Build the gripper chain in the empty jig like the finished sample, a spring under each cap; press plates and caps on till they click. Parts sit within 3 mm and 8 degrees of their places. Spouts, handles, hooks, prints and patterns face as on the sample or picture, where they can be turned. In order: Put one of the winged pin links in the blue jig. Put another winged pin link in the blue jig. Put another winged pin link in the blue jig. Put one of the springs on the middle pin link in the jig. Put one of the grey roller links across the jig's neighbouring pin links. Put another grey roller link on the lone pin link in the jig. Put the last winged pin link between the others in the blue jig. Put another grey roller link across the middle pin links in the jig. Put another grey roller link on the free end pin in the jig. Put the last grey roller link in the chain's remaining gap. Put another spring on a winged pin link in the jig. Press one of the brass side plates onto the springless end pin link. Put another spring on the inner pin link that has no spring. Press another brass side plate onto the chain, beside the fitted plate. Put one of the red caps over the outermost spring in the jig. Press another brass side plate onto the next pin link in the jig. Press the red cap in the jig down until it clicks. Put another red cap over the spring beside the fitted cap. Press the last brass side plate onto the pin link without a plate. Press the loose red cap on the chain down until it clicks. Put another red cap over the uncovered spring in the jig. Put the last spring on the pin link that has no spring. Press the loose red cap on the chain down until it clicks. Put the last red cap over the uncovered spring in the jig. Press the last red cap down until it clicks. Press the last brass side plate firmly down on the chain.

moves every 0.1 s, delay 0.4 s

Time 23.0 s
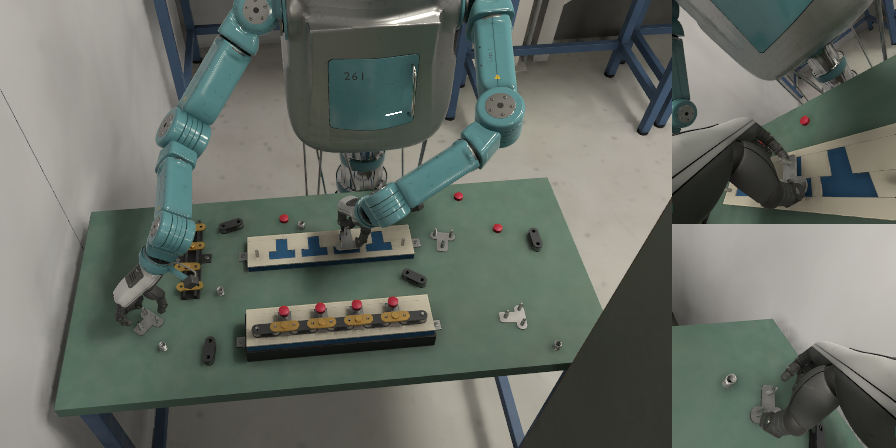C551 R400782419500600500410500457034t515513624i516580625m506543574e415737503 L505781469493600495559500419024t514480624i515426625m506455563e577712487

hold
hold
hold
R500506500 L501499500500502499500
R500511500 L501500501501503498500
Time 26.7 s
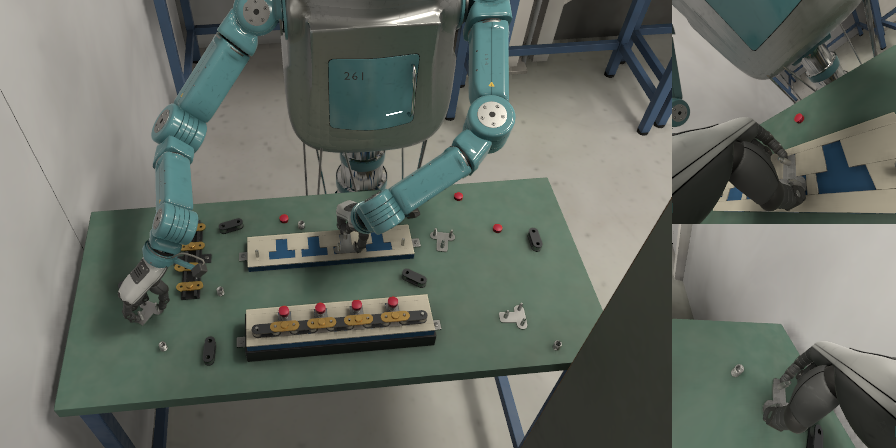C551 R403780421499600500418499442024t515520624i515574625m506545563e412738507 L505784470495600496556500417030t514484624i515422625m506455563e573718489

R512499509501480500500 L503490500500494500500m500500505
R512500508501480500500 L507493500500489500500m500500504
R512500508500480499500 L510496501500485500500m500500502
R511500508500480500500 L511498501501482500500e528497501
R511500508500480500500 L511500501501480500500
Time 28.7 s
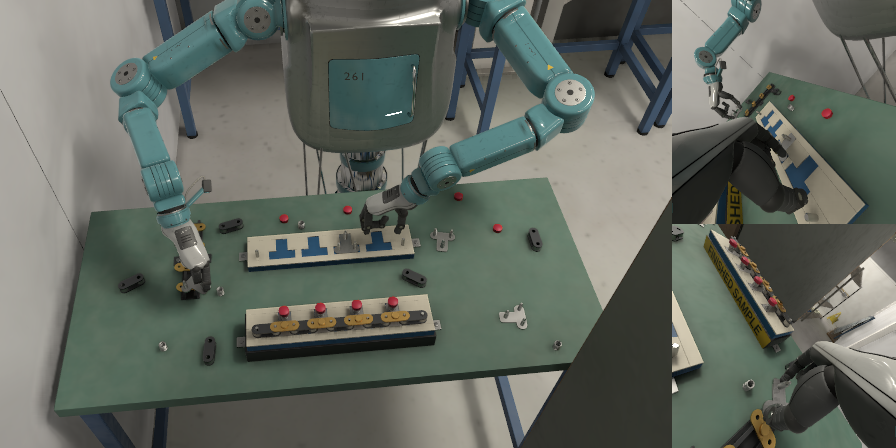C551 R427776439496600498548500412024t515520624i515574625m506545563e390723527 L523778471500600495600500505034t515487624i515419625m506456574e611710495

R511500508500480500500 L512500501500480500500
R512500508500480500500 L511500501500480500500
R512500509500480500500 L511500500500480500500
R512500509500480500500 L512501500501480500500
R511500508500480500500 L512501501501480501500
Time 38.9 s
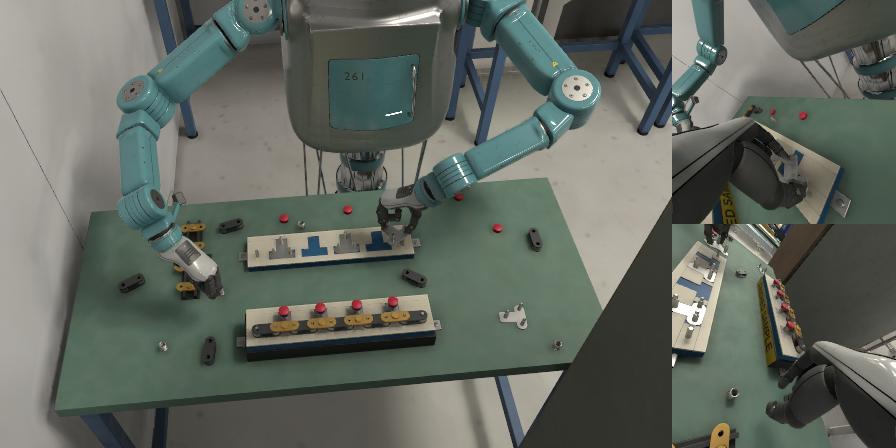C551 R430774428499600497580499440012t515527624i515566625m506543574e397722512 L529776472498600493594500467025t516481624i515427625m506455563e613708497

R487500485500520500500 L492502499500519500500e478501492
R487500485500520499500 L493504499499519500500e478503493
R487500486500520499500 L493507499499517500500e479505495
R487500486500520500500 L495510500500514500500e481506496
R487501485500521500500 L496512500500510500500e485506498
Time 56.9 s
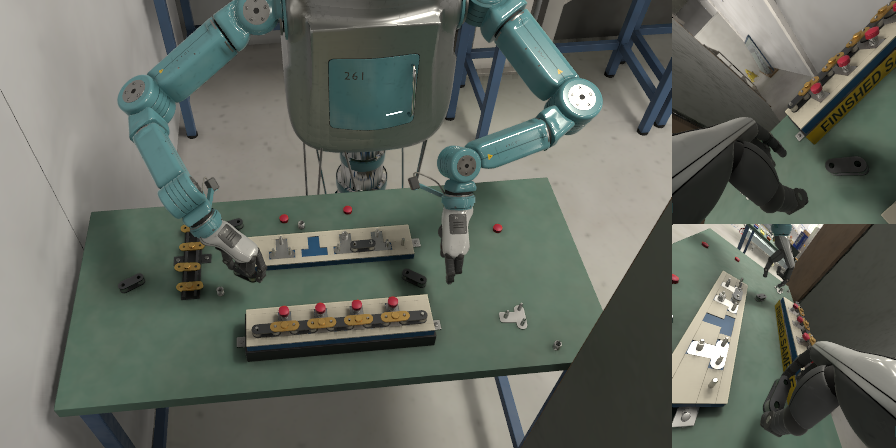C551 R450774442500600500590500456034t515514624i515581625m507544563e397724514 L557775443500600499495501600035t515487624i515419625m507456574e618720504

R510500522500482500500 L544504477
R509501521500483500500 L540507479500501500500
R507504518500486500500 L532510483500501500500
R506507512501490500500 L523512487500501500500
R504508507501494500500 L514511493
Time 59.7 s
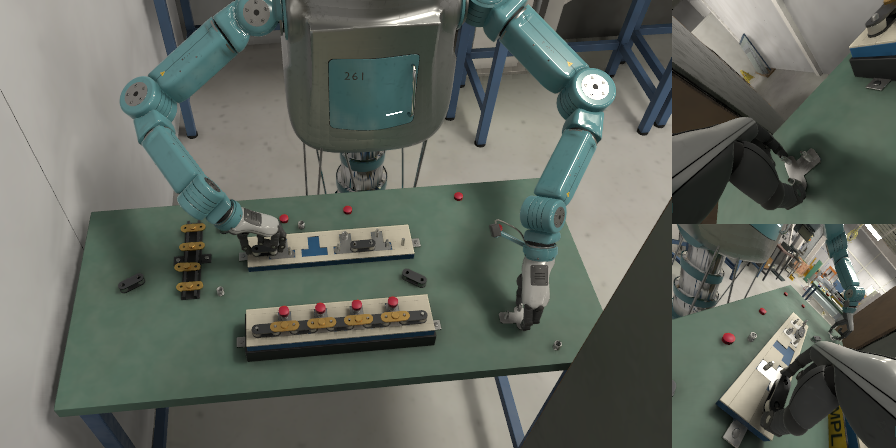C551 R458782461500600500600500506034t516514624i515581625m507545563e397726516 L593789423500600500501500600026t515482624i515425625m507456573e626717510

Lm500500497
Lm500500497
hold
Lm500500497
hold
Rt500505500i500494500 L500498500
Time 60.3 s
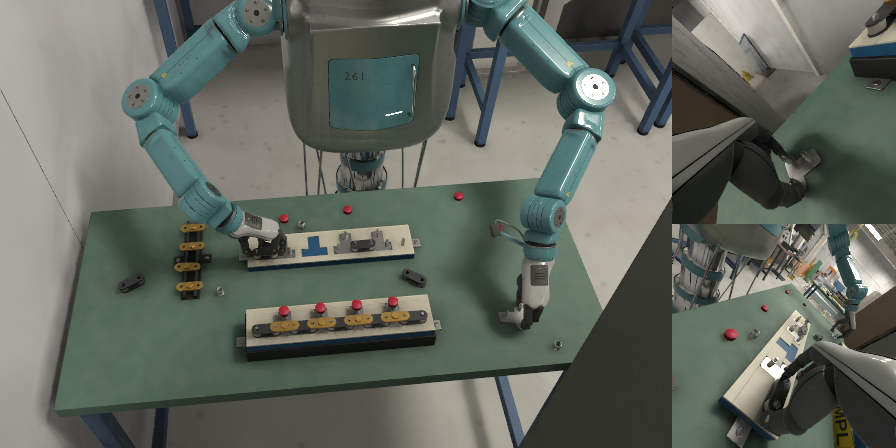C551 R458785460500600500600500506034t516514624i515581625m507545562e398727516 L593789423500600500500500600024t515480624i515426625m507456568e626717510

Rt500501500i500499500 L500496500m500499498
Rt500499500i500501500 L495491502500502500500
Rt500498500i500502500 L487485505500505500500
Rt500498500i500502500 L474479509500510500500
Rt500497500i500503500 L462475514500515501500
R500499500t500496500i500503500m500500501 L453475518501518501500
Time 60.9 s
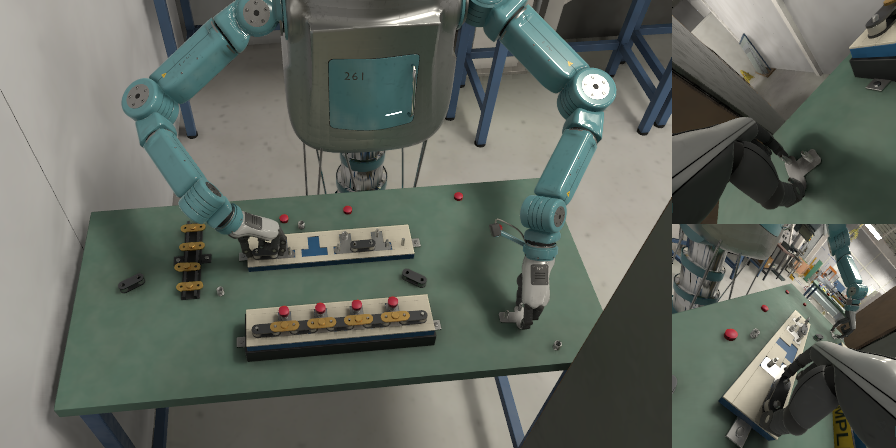C551 R458785460500600500600500506035t516513625i515582625m507545562e398727516 L593788424500600500500500600024t515480624i515426625m507456564e626717510

R500496500i500502500m500499505 L451478519501519501500
R500491500m500499506 L450484518501519502500e493493491
R500486500t499499500m500500506 L450490518501519502500e490495489
R495482499500502500500t499506500i500494500m499500508 L451494518501520501500e487498488
R488481498500505500500t499511500i500488500 L451498519500520501500e485502487
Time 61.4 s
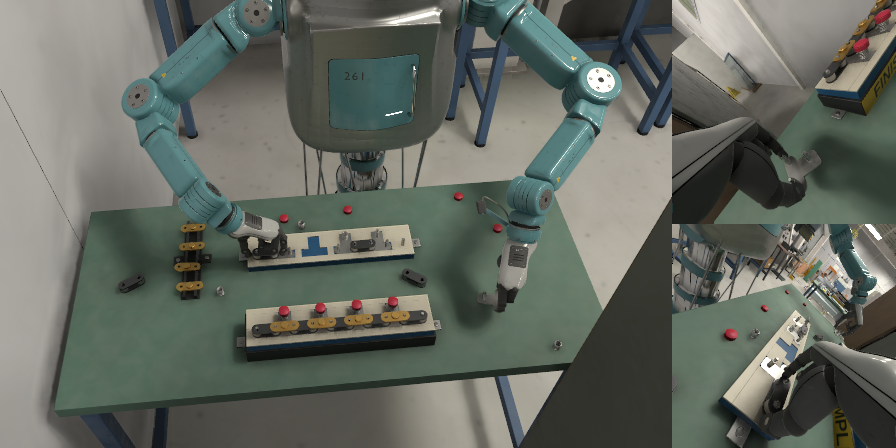C551 R458785460500600500600500506040t516510625i515585625m507545562e398727516 L579778429499600500520500598024t515480624i515426625m507455563e628714509

R476483495500510500500t500511500i500488500 L451499518500519501500e483502487
R465489492501515500500t500510500i500488500 L450500519501519501500e479503486
R456494490500518500500t500508500i500495500 L450499518501519501500e476502485
R454498490500519500500t500502500i500495500 L451500518501519501500e475502485
R454500490500519500500t500503500 L451500518501519501500e472502485
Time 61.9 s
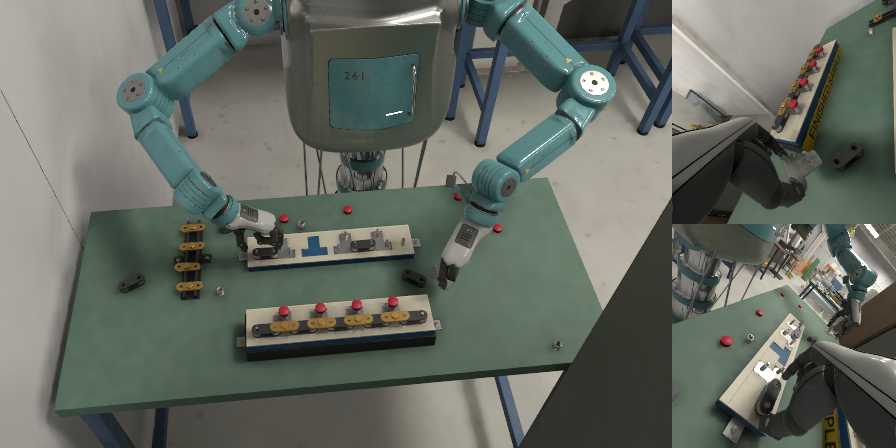C551 R455777460500600499600500503035t515512625i515581625m506544573e395724517 L553773438498600501553500585024t515480624i515426625m507455563e622712504

R455500490500519500500t500502499i500495499 L451500518501519501500e469502485
R455500490500519500500t500502500i500499500 L451500518501519501500
R455500490500519500500 L451499519501519501500
R454500490500519500500 L451499519502520501500
R454501490500519501500 L451500518502520501500
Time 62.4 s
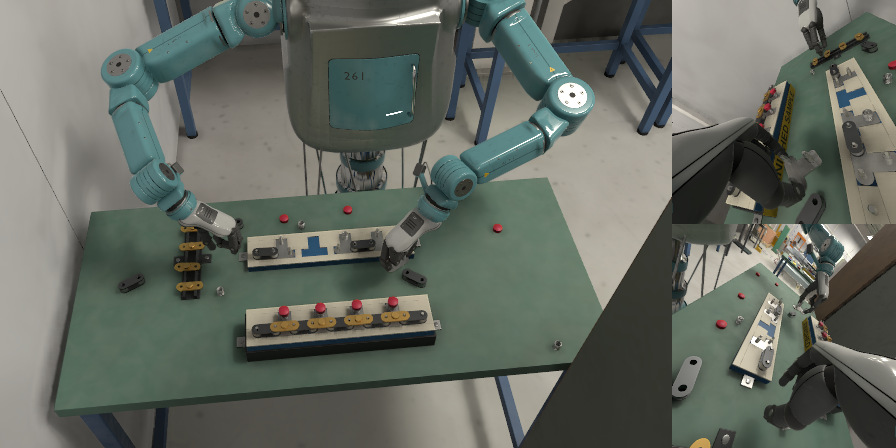C551 R434774455500600500596500473020t515522625i515570625m506544574e388714525 L527773448497600504578500562024t515480624i515426625m507455563e609713496

R455503490500519501500 L452501517501518501500
R455506489500519500500 L456504516501516501500
R457512490500518500500 L465510514500514500500
R461517491500516500500 L475516510500510500500
R468519493500513501500 L485518505500506500500
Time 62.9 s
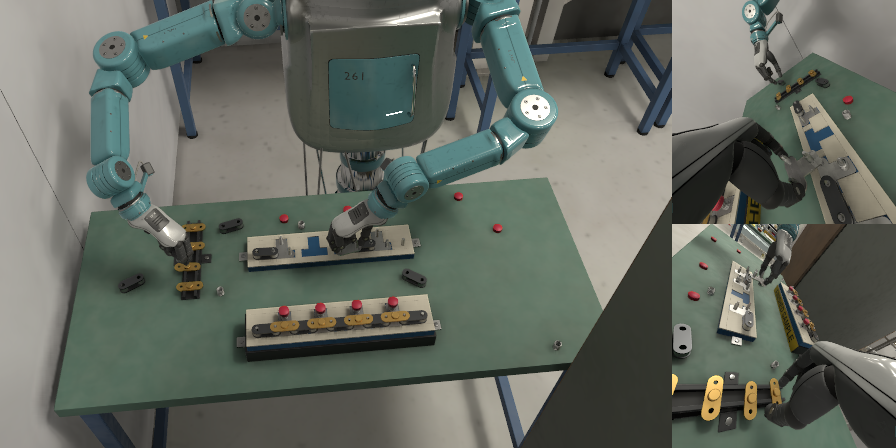C551 R411774450500600500581500442018t515524625i516569625m506544574e385708529 L501773457498600508595500531024t515480624i515426625m507455563e590715490

R477517495499510501500 L494516502e490506503
R487512497499506501500 L499512501e497503502
R494507499 L501508500
R499504500
R500502500 L500501499
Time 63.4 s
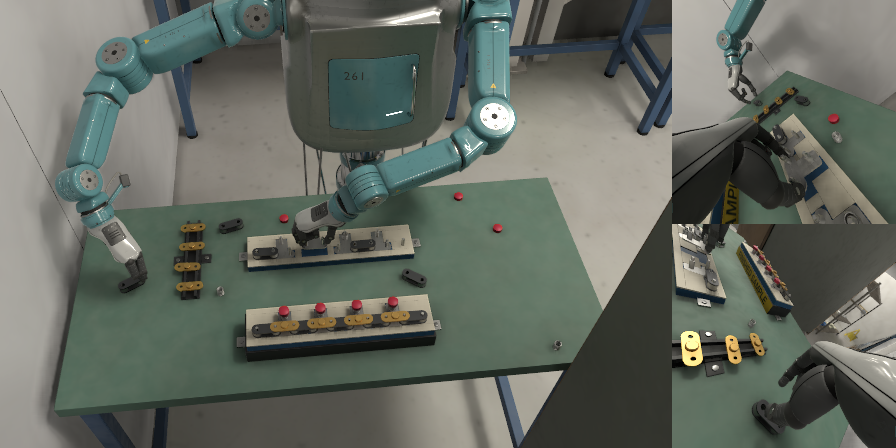C551 R390781445501600500560500420017t515524625i516569625m506544574e386712528 L485779463499600509600500510024t515480624i515426625m507455563e573720490

hold
hold
L500500500
hold
hold
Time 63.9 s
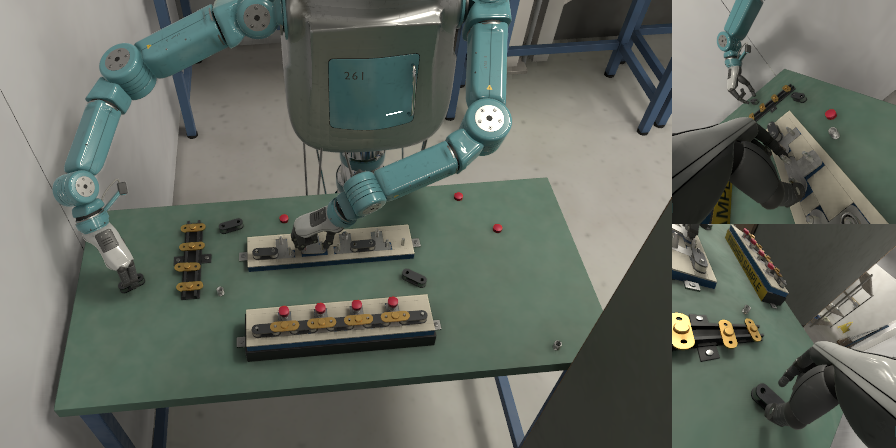C551 R386785444500600500556500417017t515524625i516569625m506544574e387714528 L484782463499600509600500509024t515480624i515426625m507455563e572721491

R499504500501501500500 L501501500501498500500
R499508501 L502502499502496500500
R499510501 L502503499
R500510500
R500508500 L500502500
R500505500t500503500i500497500 L500502500
R500503500t500509500i500492500e500498500 L499502500
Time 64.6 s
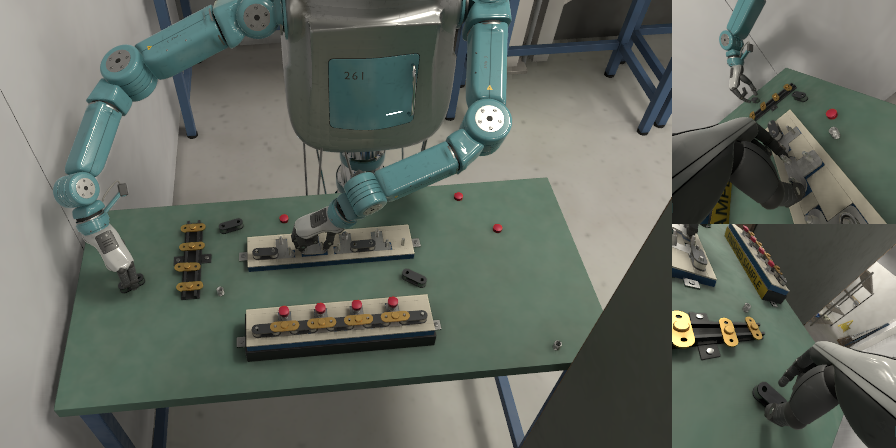C551 R386786444500600500555500417017t515524625i516569625m506544574e387715527 L485783463499600510599500512024t515480624i515426625m507455563e572721491

Rt500508500i500492500 L499501499
Rt500506499i500495499m500500499 L500500499
Rt501510497i501491497m500500497 L502500500
Rt501511497i502489497 L502500502
Ri501490497m500500497 L501500503
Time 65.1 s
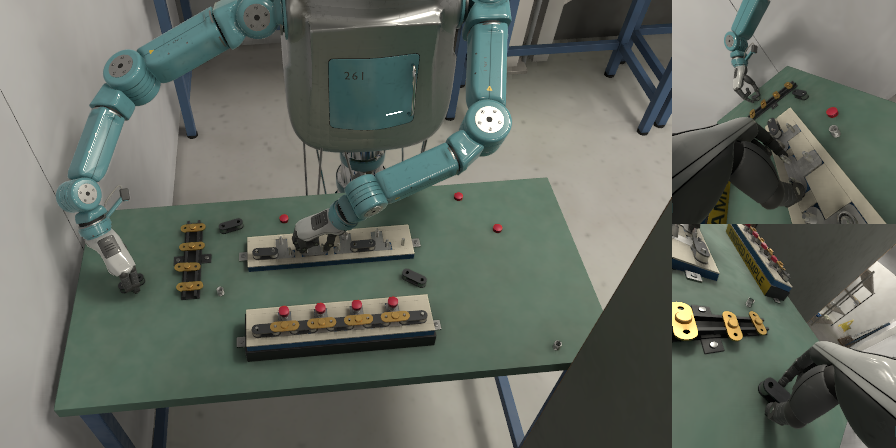C551 R386790444500600500555500417014t515527625i516567626m506544574e388717526 L485784463499599510599500513024t515480624i515426625m507455563e572722491

Rm500500497 L499501502
Rm500500497 L498501500
Rm500500497 L498500499
Ri501492498m500500497 L499500498
L500500499
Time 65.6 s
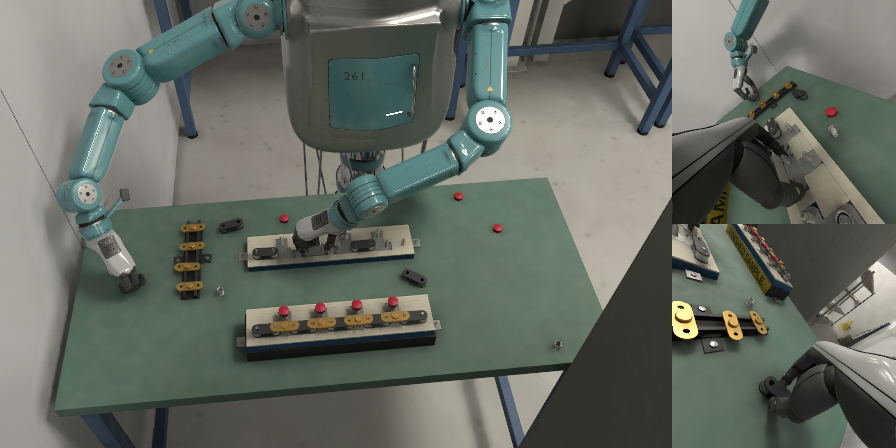C551 R386790444500600500555500417003t516534624i516560625m506544571e388717526 L485784463499599510599500513024t515480624i515426625m507455563e572722491

Rm500500497 L500501501
hold
Rm500500497
hold
hold
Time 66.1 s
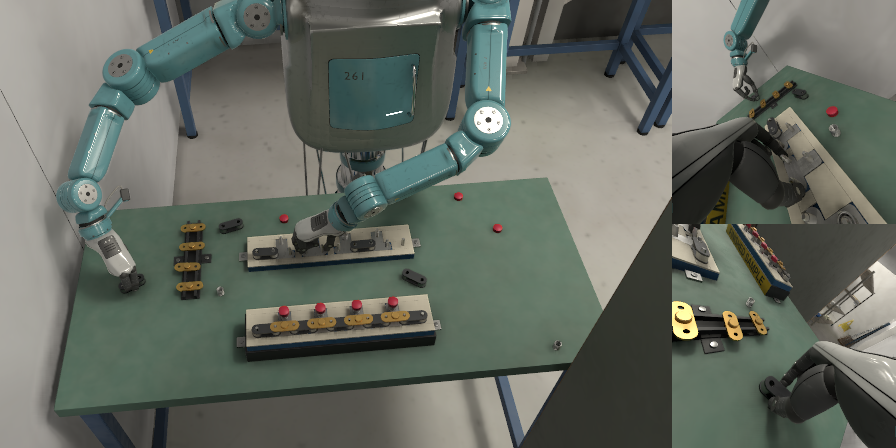C551 R386790444500600500555500417004t515534624i516560625m506544567e388717526 L485784463499599510599500513024t515480624i515426625m507455563e571722491

R500497500 Lt500495499i500505499
R501493500 Lt500501500i500501500
R508488501500501500500 Li500499500
R518483503500503500500 Lt500501500i500498500
R533478506500505500500 L501500500t500502500i500497500
R544475508500506500500 Lt500503500i500497500
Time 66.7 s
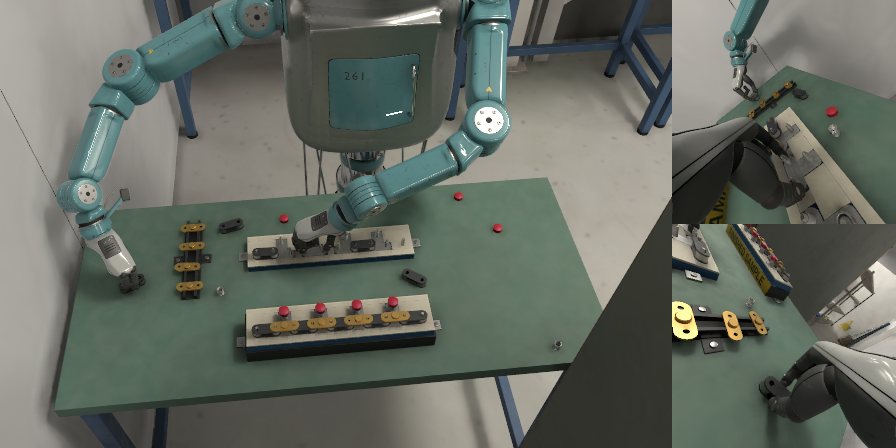C551 R386789444500600500555500417004t515534624i516560625m506544564e388716526 L485785463499599510599500513025t515480624i515426625m507455563e572722491

R550477509500506499500 L500497500
R550481508500506499500 L500494500t500502500m500501505
R550488508500507499500 L500488499i500499500m500502507
R550492508500507499500 L502483499500499500500t500497500i500503500m500501511
R550496509500507499500 L507481498499496500500t500495500i500505500
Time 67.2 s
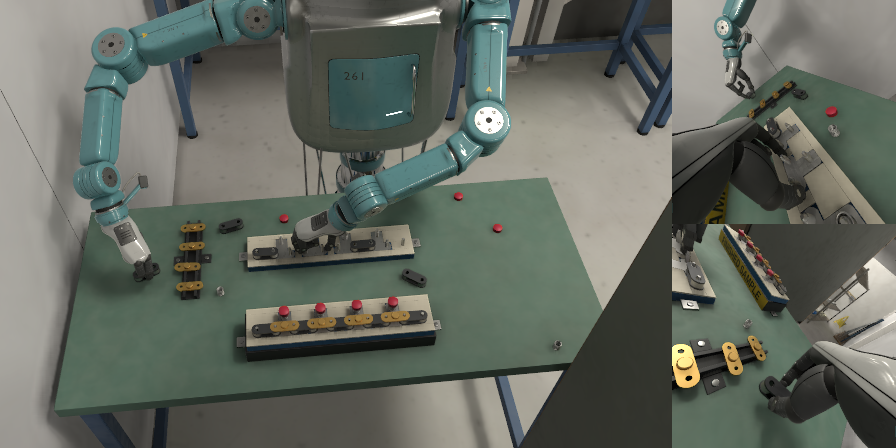C551 R398780446499600500550501413004t515534624i516560625m506544564e383705532 L485785463499599510599500513029t515483624i515423625m507455563e572722491

R550499508500507499500 L515482496499493500500
R549500508500507500500 L527486492499488500500t500496500i500504500e532487496
R549500507500507500500 L535491489498484500500t500496500i500504500
R549499507500507500500 L540496488498481499500i500504500
R549499508500507500500 L540499489499481499500t500497500
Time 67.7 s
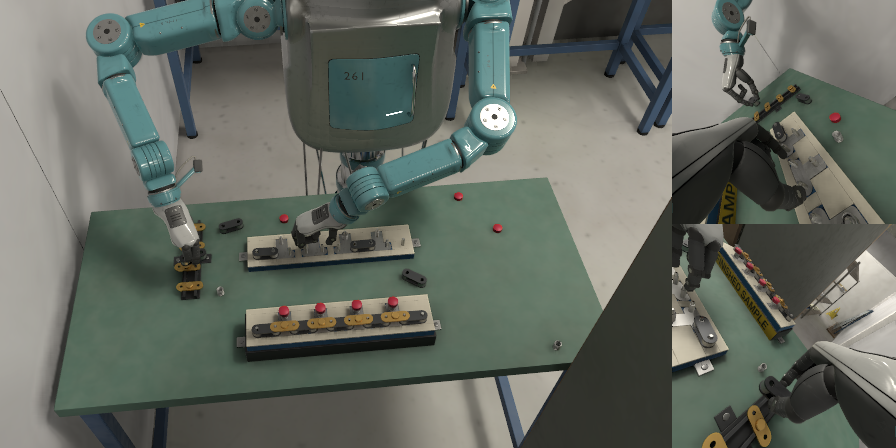C551 R424774451500600500540500408004t515534624i516560625m506544564e382700533 L486778463499600510599500515027t515483624i515424625m507457573e575719490

R549499508500506500500 L540500489499481499500i500503500m500500499
R549500508500506500500 L540500489498481499500t500499500i500501500m499500500
R549500508500507500500e532540478 L540501488498481499500t500498500i500502500
R549500508500507500500 L539502488498482499500t500494499i501506499m500500498
R549499508500506500500 L539505488499482498500t500499500i500501500m500500501
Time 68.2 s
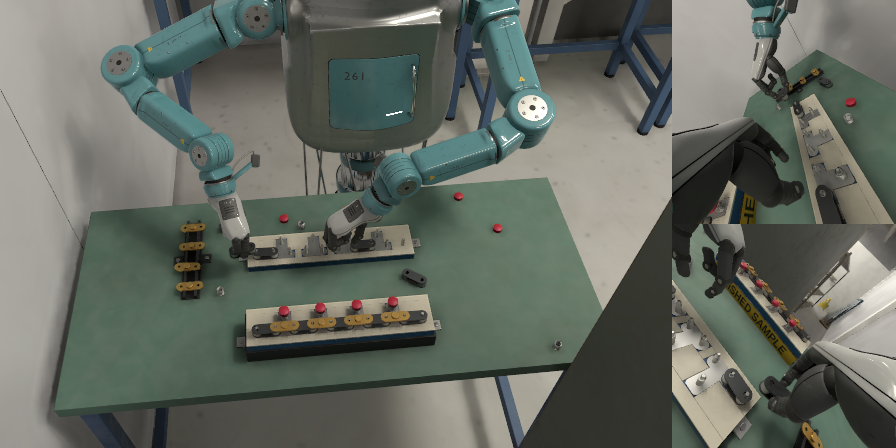C551 R449774455500600501528501404004t515534624i516560625m506544564e388718527 L503774458497600506591500542019t515477624i515430625m507456574e593715490

R548500508500506500500 L539509489499481498500i500499500m500500501e522503512
R545501508500506500500 L537514490499482498500
R540503507500505500500 L533519491499485499500
R530506505500504500500 L524519493499489499500
R520508504500503500500 L516515495499492499500
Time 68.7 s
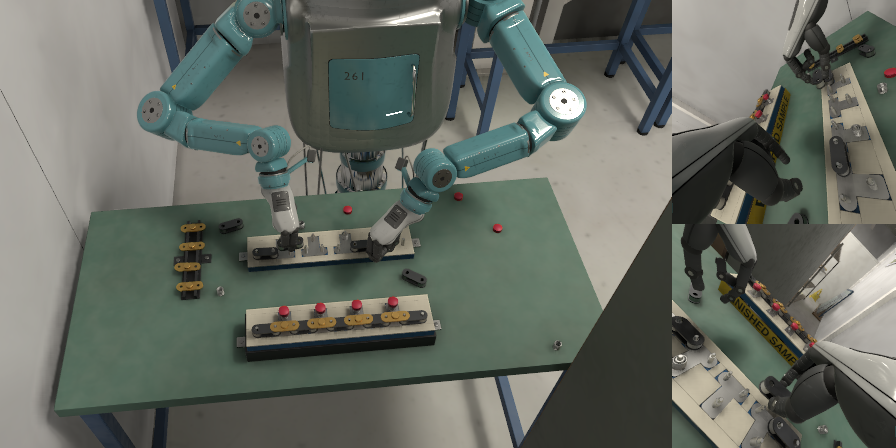C551 R475774460500600500517500401004t515534624i516560625m506544564e406738517 L524775452498600502572500570013t515473624i516434625m506456573e609716496

R510507502 L507510497
R503505501 L503506499
hold
R499501500 L500501500
hold
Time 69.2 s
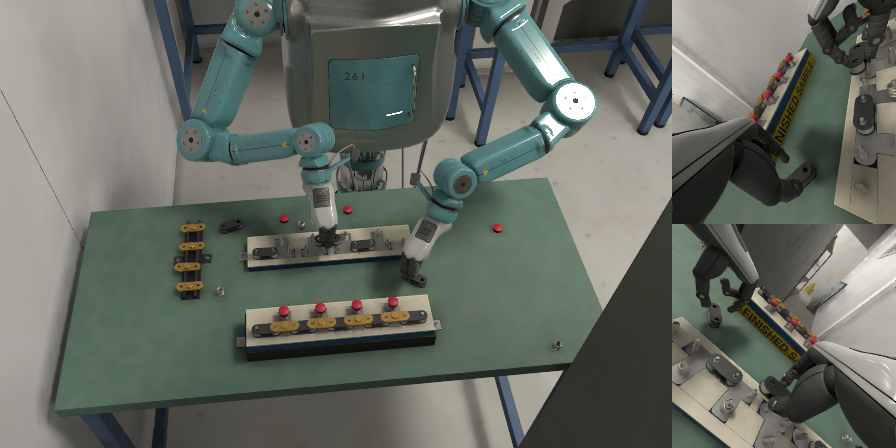C551 R493776463500600500508500400004t515534624i516560625m506544564e424749511 L539783448499600500553500585016t515475624i515431625m506456575e615720502

hold
hold
R500501502499500500500 L499503500
R499502504498501499500 L498507499
R499503503 L499511500
R500503501 L500511500
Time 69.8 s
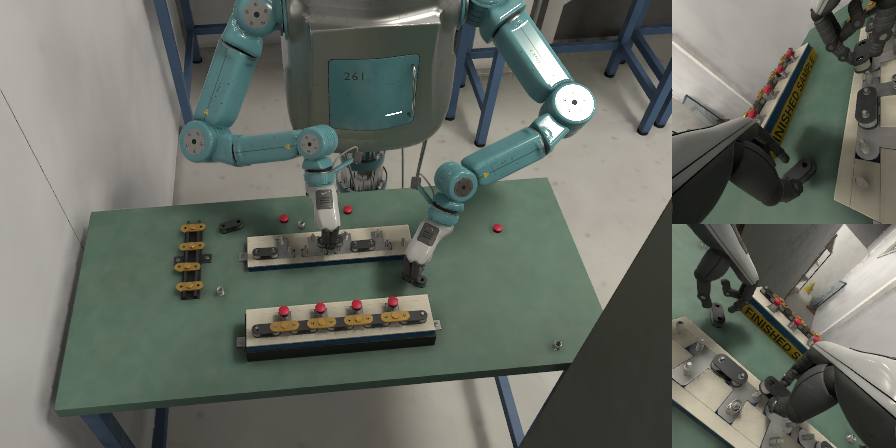C551 R494778463500600500508500400004t515534624i516560625m506544564e425750511 L540785447500600500552500585016t515475624i515431625m506456575e615721502

R501504500 L500509500
R500505500 L500505500t500498500i500501500
R500506500 Lt500492500i500507500
R500506500 L500501500t500489500i500510500
R500507500 Lt500493500
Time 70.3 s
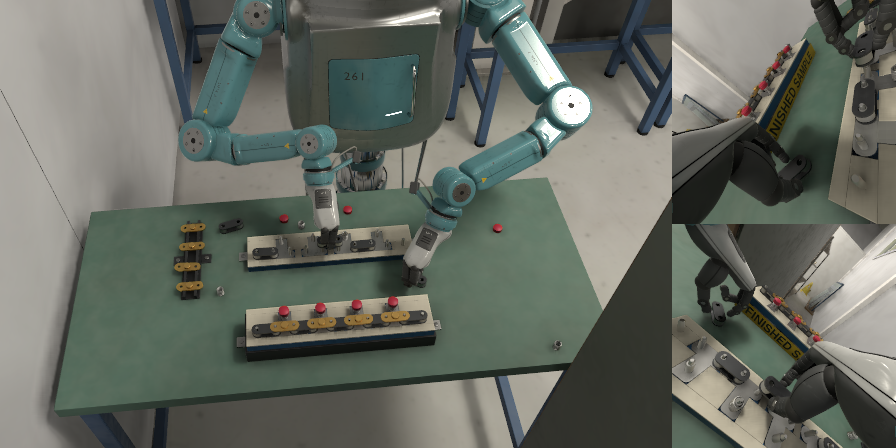C551 R493779464501600498507498400004t515534624i516560625m506544564e424750513 L539789447500600500552500585016t515475624i515431625m506456575e614723503

R500508500t500509497m500501499e497499501 Lt500497499i500503499m500500499
R500508500 Lt501494498i501506498m500500497
R500507500 Lt501491497i501508497
Lm500500497
R500502500 Lt500491498i501508498m500500497
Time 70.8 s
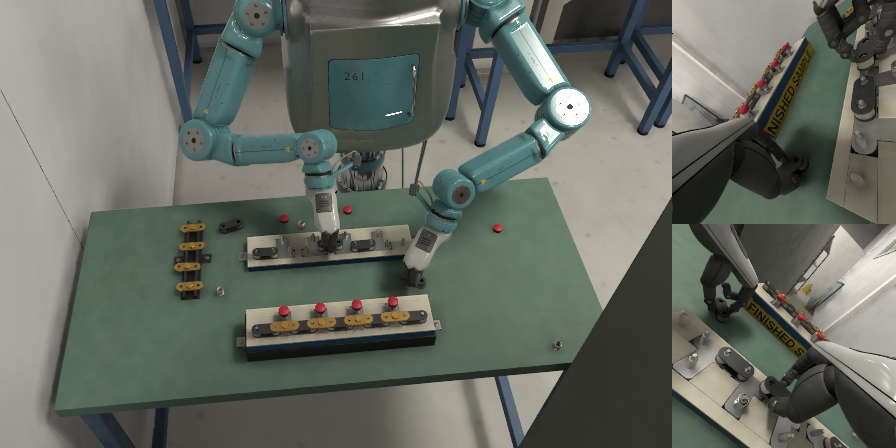C551 R493782464501600499507498400004t515534624i516560625m506544564e424751514 L539790447500600500552500585005t515468625i515438626m506456575e614723503

Lm500500497
Lm500500497
Lt501491497m500500497
hold
Lm500500497
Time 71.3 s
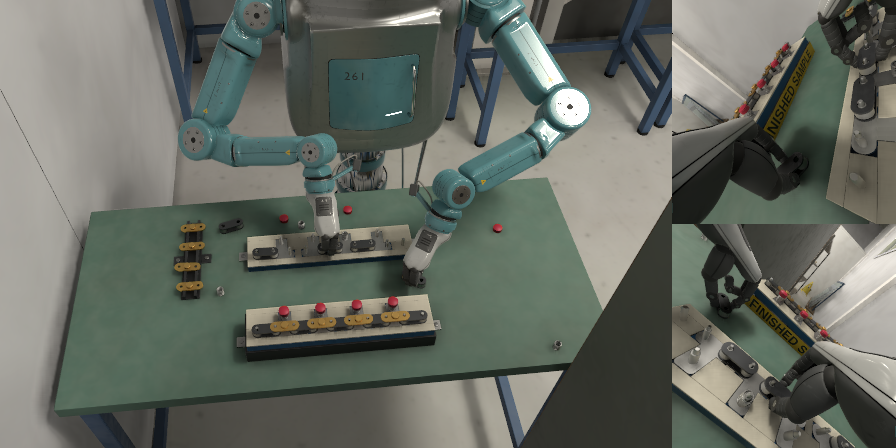C551 R494785464501600498507498400004t515534624i516560625m506545563e423751515 L539790447500600500552500585003t515466624i516440625m506456570e614723503

Rt500504499i501495499 L500498500i501509497m500500497
Rt501500500i500499500 L500496500
Rt500499500i500501500 L499491501500499500500t501491498m500500497
Rt500498500i500502500 L498485503500497500500
Rt500498500i500503500 L498479505500495500500
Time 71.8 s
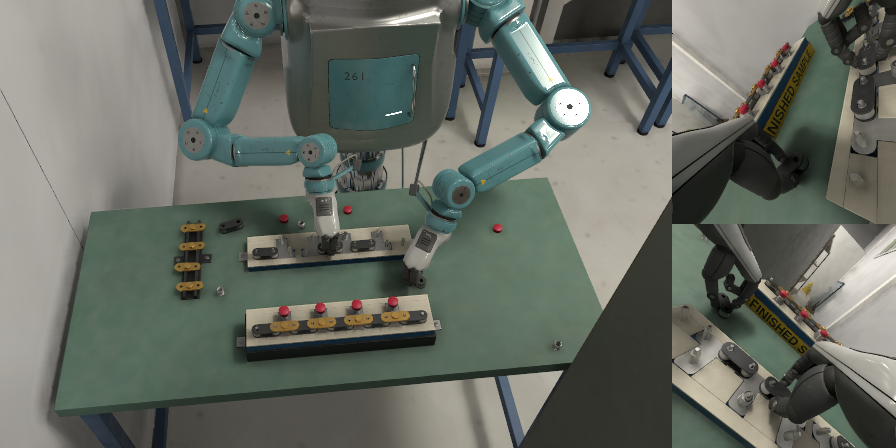C551 R494785464501600498507498400004t515534624i516560625m506545563e423751515 L539790447500600500552500585003t515466624i516439625m506456566e614723503

Rt500497500i500503500 L497475507500493500500e502491497
R500499500t500494500i499506500m500498503 L496476510500491499500e500491496
R499497500t500493500i499506500m500499504 L495479511500490499500
R500492500m500499508 L495484510500491500500
R500487500i500502500 L495490510501491500500
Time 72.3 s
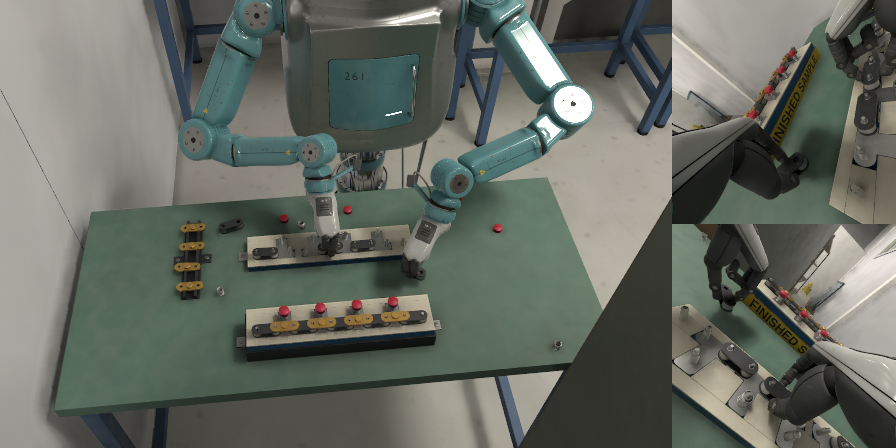C551 R494785464501600498507498400008t515532624i516563625m506545563e423751515 L539783449500600500548500588003t515466624i516440625m506456563e615722503

R496485502500499500500m500500503 L495496510501491500500
R487487505500498500500m500500502 L494499510500491500500
R473491509500496501500m500500502 L495499510500490500500
R461495514501494501500 L495500511500490500500
R453497517501493500500m500500502 L495500511500491500500
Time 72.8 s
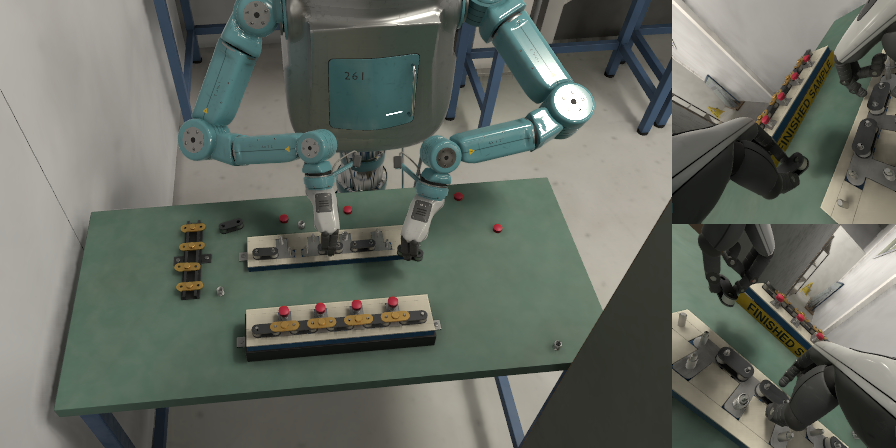C551 R494781464501600498507498400017t515525624i515569625m506544570e423750514 L536774454500600500532499595003t515466624i516440625m506456563e614720501

R450499518501493500500m500500502e443456529 L495500510500491500500
R450500517500493500500m500500502e446445529 L495500510500491499500
R451501517500493500500 L495500510500491499500
R451501518501493500500 L495500510500490500500
R450502518501493500500 L495499510500490500500
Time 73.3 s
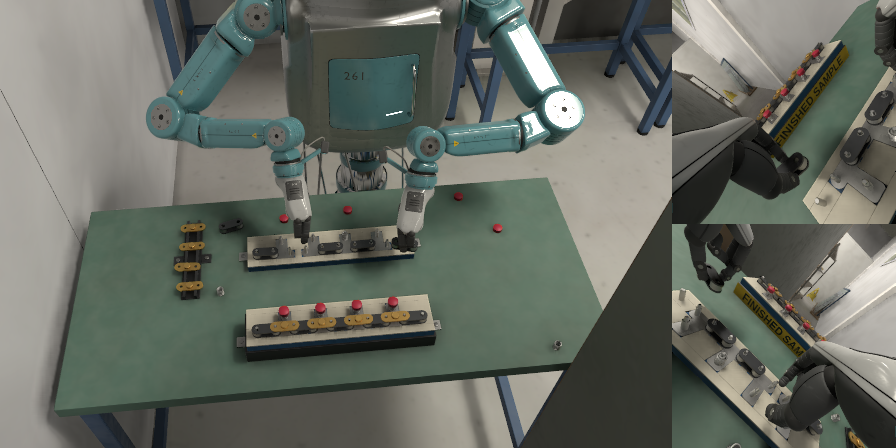C551 R476777470501600499516499401017t515524624i515569625m506543572e406742521 L534774459500600500516500599003t515466624i516440625m506456563e610723501

R453505516500493501500 L496500510500491500500
R457508515501493501500 L496501509500492500500e490504498
R464511512501494500500 L496504507500493500500
R474513509 L497507505500495500500
R485512506500498500500 L499508504
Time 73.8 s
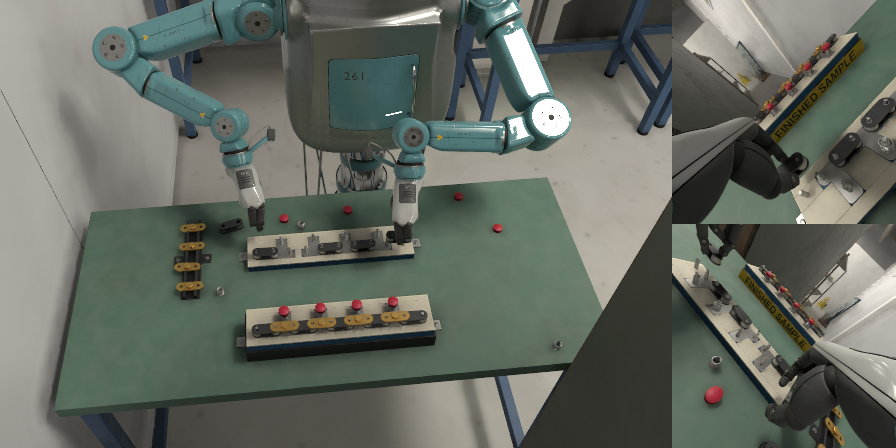C551 R450778479500600499529499404017t515524624i515569625m506543574e383707534 L531774465500600500498500600003t515466624i516440625m506456563e604727500

R494507503 L500506502
R498503500 L500504500
R500502500
hold
hold
